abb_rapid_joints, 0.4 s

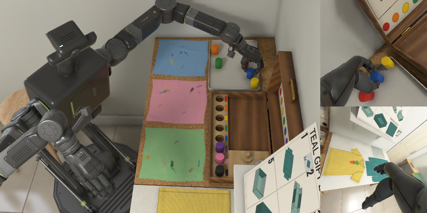R joints 135 56 -81 104 -89 98 -132, 476 -256 362, 0 0 -100, 100 0 0, 96, tips 15 -12 123, 21 106 124, 4 106 125, -13 107 122, -28 104 102. L joints 60 93 -58 83 79 -46 23, 462 655 46, 0 0 -100, -90 -44 0, 26, tips 15 -26 124, 24 -67 126, 6 -67 125, -10 -40 60, -21 -40 54. Torso joints 170. Base. Camera 1087 -566 1433, -46 45 -77, 77 64 -8
T_ROB_R: MoveAbsJ [135.3,55.8,-80.5,104.3,-89.2,97.8,-131.5], vmax, fine, tool0;
T_ROB_R: g_MoveTo 96.0;
T_ROB_R: Set_thumb [14.9,-12.0,123.1];
T_ROB_R: Set_index [21.1,105.6,124.2];
T_ROB_R: Set_middle [3.9,106.3,125.3];
T_ROB_R: Set_ring [-12.6,106.7,121.6];
T_ROB_R: Set_little [-28.1,104.3,102.2];
T_ROB_L: MoveAbsJ [59.5,92.8,-57.9,82.8,79.1,-46.5,23.0], vmax, fine, tool0;
T_ROB_L: g_MoveTo 25.6;
T_ROB_L: Set_thumb [14.7,-26.2,124.2];
T_ROB_L: Set_index [23.8,-66.9,125.6];
T_ROB_L: Set_middle [5.6,-66.7,124.8];
T_ROB_L: Set_ring [-9.5,-40.1,60.0];
T_ROB_L: Set_little [-20.7,-39.7,54.2];
Set_torso [169.6];
Set_base [0.0,0.0,0.0];

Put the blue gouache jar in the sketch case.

T_ROB_L: MoveAbsJ [61.5,93.5,-54.9,83.5,79.5,-51.4,21.8], vmax, fine, tool0;
T_ROB_L: g_MoveTo 10.8;
T_ROB_L: Set_thumb [16.8,-46.2,118.2];
T_ROB_L: Set_index [22.3,-56.0,122.8];
T_ROB_L: Set_middle [5.9,-59.5,121.6];
T_ROB_L: Set_ring [-9.5,-41.1,57.0];
T_ROB_L: Set_little [-21.0,-40.7,51.3];
Set_base [0.0,-0.1,0.0];
